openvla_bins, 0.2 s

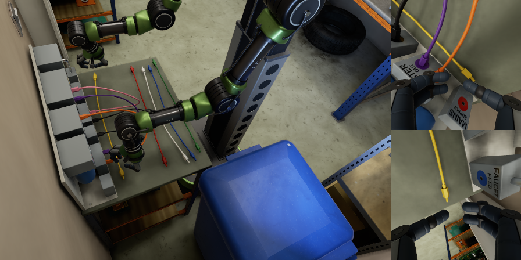R -500 -304 1311, -42 35 84, -90 -4 -44, 22, tips 0 -20 130, 12 19 131, -12 19 131. L -292 131 1082, -52 42 74, 74 65 15, 23, tips 0 21 130, 12 -19 130, -12 -20 131. Base. Camera 1084, 14 -52 -84

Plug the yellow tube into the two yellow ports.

128 128 128 128 128 128 44 128 128 128 128 128 128 128 128 128 125 126 129 124 141 155 47 128 128 128 128 128 128 128 128 128 128 128 128
